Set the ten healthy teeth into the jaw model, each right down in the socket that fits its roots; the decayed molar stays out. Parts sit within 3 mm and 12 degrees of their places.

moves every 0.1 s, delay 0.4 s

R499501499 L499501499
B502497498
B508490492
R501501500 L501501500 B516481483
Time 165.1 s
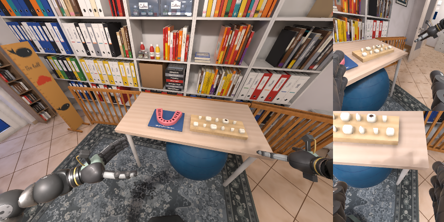C541 R630622312509574567600494492126t500425645i523574647m500574647r477574647e630506223 L466607302588507546547492412126t500576645i523426647m500426647r477426647e398626197

B523471476
B529462469
B533456464
B537451459
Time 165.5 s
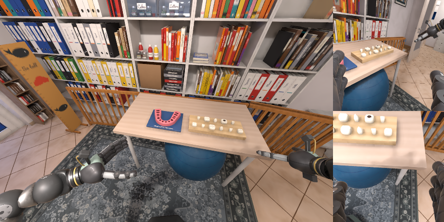C541 R630621313510573567599494492126t500425645i523574647m500574647r477574647e632506225 L466607302589507546546492412126t500576645i523426647m500426647r477426647e400626199

L501501500 B538449458
B539448457
B537451460
B534455462
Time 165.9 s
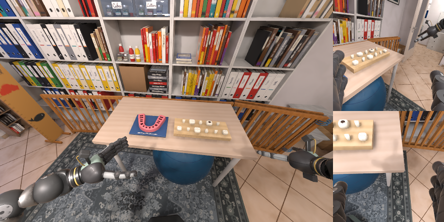C541 R630622312510574567600494492126t500425645i523574647m500574647r477574647e630506223 L466607302588507546546492412126t500576645i523426647m500426647r477426647e399626197

B529461467
B524468473
B519476480
B511486488
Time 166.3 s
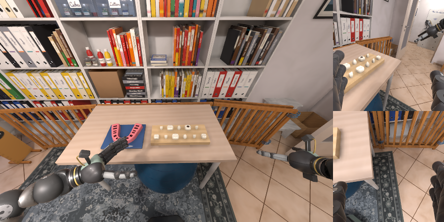C541 R630622312509574567600495492126t500425645i523574647m500574647r477574647e630506222 L465607302588507546546492412126t500576645i523426647m500426647r477426647e398626196

hold
hold
B500500500
Li500497499r500497499
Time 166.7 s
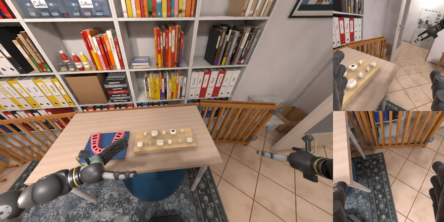C541 R629622312509574567600495492126t500425645i523574647m500574647r477574647e629506222 L465607301588507546547492412126t500576645i523426647m500426647r477426647e397626196

Li500489495r500489495
Li500480489r500480489
Li500481489r500481489
Li500484489r500484489
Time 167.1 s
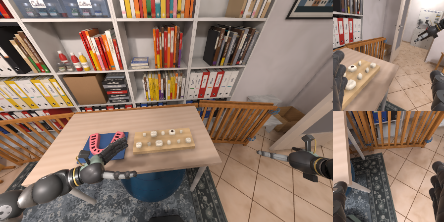C541 R630622312510573567600494492126t500425645i523574647m500574647r477574647e631506224 L466607302589507546546492412126t500576645i523425646m500426647r477425646e399626198

Li500489491r500489491
hold
hold
L500503504507503501500t500499500m500501500
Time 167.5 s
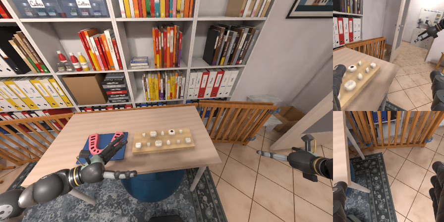C541 R630622312509574567600494492126t500425645i523574647m500574647r477574647e630506223 L466607302588507546547492412126t500576645i523404635m500426647r477404635e398626197

L500506510514506502500t500496500m500504500
L500510517521509504500t500493500m500508500
L501513523528512506500t500490500m500510500
L501515526531513508500t500489500m500510500
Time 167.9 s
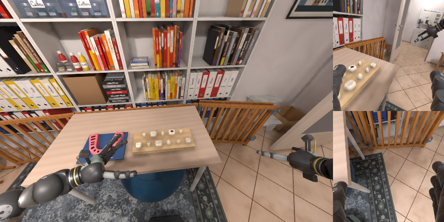C541 R630622312509574567600494492126t500425645i523574647m500574647r477574647e630506223 L466607303589506545545496411126t500575645i523398629m500426647r477398629e398626199

L501514525530513508500t500491500m500510500
L501514524530513509500t500492500m500510500
L501514523530512509500t500494500m500511500
L501514522530512510500t500494500m500511500
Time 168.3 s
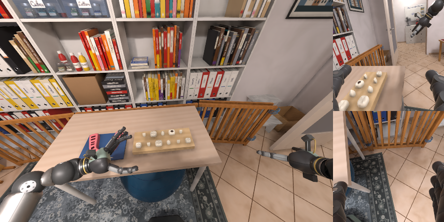C541 R630622312509574567600494492126t500425645i523574647m500574647r477574647e630506223 L467612312595499530529533410110t500565645i523398629m500438647r477398629e391626215

L502514521530512511500t500493499m500511500
L502513521531513511500t500493499m500511500
L502513521530513511500t500492499m500512500e491469550
L502514520530513512500t500492500m500505500e491464547
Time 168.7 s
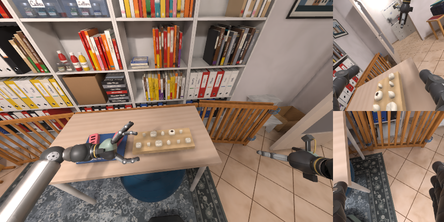C541 R630622312509574567600494492126t500425645i523574647m500574647r477574647e630506223 L467617322599503511506572431089t500557646i523398629m500450647r477398629e384620238

L501514519530513513500t500491500m500505500e495466542
L502514517529513513500t500491500m500504500e498467538
L502514517529513514500t500491500m500503500e501468535
L502514516528513514500t500499500m500501500e504472531
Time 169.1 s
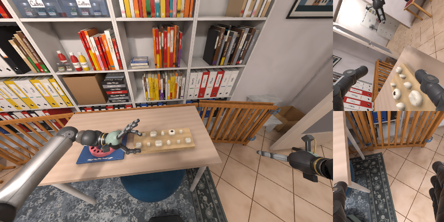C541 R630622312510574567600494492126t500425645i523574647m500574647r477574647e630506223 L468624331598518496482594471069t500549645i523398629m500462647r477398629e380608259

L503515515528514514500t500494500i500501501m500512498r500501501e505472528
L502515515527514515500t500499500i500499500m500501500r500499500e506474525
L502515514527514516500t500495500
L503515512526515517500
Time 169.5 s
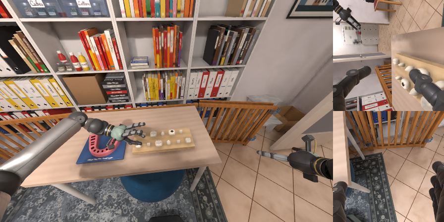C541 R630622312510574567600494492126t500425645i523574647m500574647r477574647e630506222 L469630338591540489462591518057t500541645i523398629m500465647r477398629e381595274

L502515512526515518500
L503515512525516518500
L502516510523515519500
L503517510523516520500
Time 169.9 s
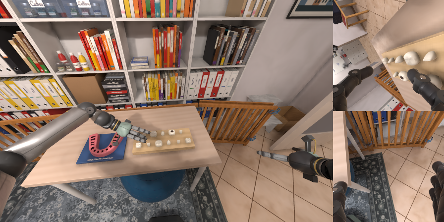C541 R630622312509574567600494492126t500425645i523574647m500574647r477574647e630506222 L470637345577564492453565559052t500537645i523397628m500467647r477397628e383586283

L503517509522515520500
L502515507517512517500
L501514506512509513500
L500511505506504507500
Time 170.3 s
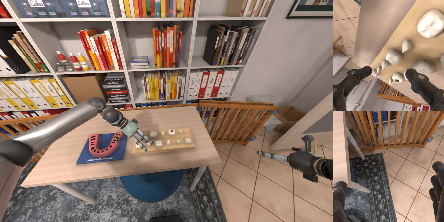C541 R630622312509574567600494492126t500425645i523574647m500574647r477574647e630506222 L470645350555584503458525587052t500536645i523397629m500467647r477397629e388582289

L500509503
L499506501
hold
hold
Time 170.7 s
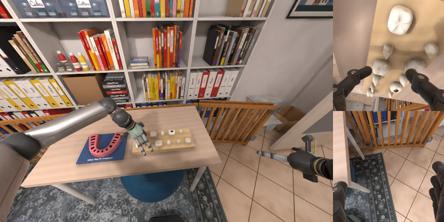C541 R630622312509574567600494492126t500425645i523574647m500574647r477574647e630506222 L471650354539591513468500595052t500536645i523397629m500467647r477397629e391581293

hold
hold
hold
L499501498
hold
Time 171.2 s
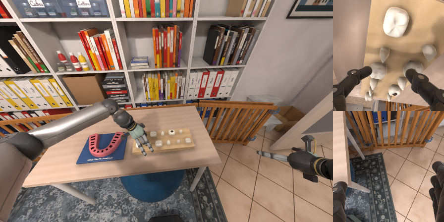C541 R630622312509574567600494492126t500425645i523574647m500574647r477574647e630506222 L471652354538591513468500595052t500536645i523397629m500467647r477397629e392581293

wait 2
L502505497t500496500m500504500
L504510495500501500500t500495500m500505500
L505515495t500495500m500505500
L504518496501501500500t500495500m500506500
L502519497t500495500m500506500
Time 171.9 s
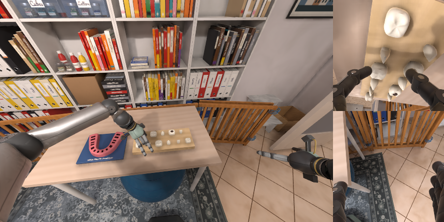C541 R630622312509574567600494492126t500425645i523574647m500574647r477574647e630506222 L471652354538591513468500595050t500535645i523397629m500467647r477397629e392582293

L500517498t500494500m500506500
L500513498t500494500m500506500
L500510498t500494500m500506500
L499506499t500494500m500506500
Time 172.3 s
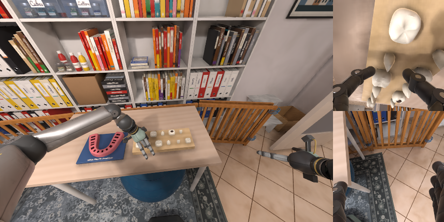C541 R630622312509574567600494492126t500425645i523574647m500574647r477574647e630506222 L473660352538592513469500595038t500530645i523397629m500474647r477397629e393585292

L499503500t500494500m500506500
Lt500494500m500506500
Lt500494500m500506500
Lt500494500m500506500
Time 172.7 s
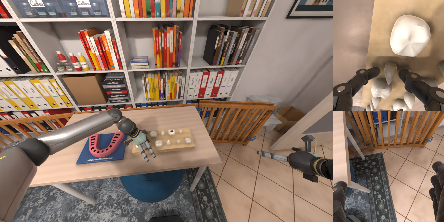C541 R630622312509574567600494492126t500425645i523574647m500574647r477574647e630506222 L473664352538591513469500595024t500523645i523397629m500481647r477397629e394587292

Lt500498499i500501501m500504498r500501501
Lt500496498i500503503m500508496r500503503
Li500506505r500506505
Lt500495498i500506505m500507498r500506505
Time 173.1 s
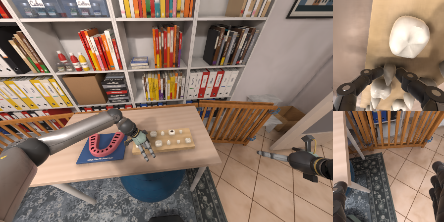C541 R630622312509574567600494492126t500425645i523574647m500574647r477574647e630506222 L473664352538591513469499595015t500519646i523397629m500486648r477397629e394587292

hold
L499498499i500504503r500504503
L499494499i500504503r500504503
L499483499
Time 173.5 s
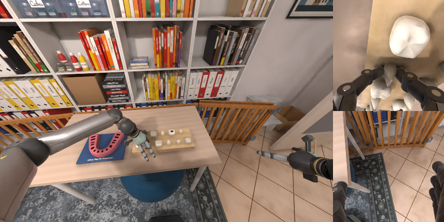C541 R630622312509574567600494492126t500425645i523574647m500574647r477574647e630506222 L473664352538591513469500595014t500519645i523402633m500487647r477402633e394587292

L498470499
L490462499500503500500
L477459498500506499500t500495499i500502501r500502501e484472497
L463468495499509499500e477467490
